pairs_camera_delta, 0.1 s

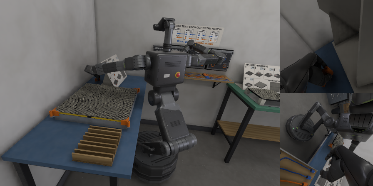R 376 -329 1542, -62 45 65, -30 62 -72, 21, tips 15 22 124, 15 72 125, 6 43 74, -10 40 66, -21 39 60. L -457 -157 1643, 9 75 66, -9 67 -74, 3, tips 15 -32 124, 16 -57 125, 6 -44 69, -10 -40 61, -21 -40 55. Base. Camera 651, 7 -89 -44

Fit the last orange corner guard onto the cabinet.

R: position x=+0 y=+0 z=+0 grip=+1 thumb thumb_x=+0 thumb_y=+0 thumb_z=+0 index index_x=+0 index_y=+0 index_z=+0 middle middle_x=+0 middle_y=+0 middle_z=+0 ring ring_x=+0 ring_y=+0 ring_z=-1 little little_x=+0 little_y=+0 little_z=+0 | L: position x=-7 y=-7 z=-40 rotation rx=+0.1 ry=+0.0 rz=+0.0 grip=-3 thumb thumb_x=+1 thumb_y=-8 thumb_z=-3 index index_x=+1 index_y=+7 index_z=-3 middle middle_x=+0 middle_y=+0 middle_z=-3 ring ring_x=+0 ring_y=+0 ring_z=-3 little little_x=+0 little_y=+0 little_z=-2 | base forward=+0 left=+0 turn_left=+0.0
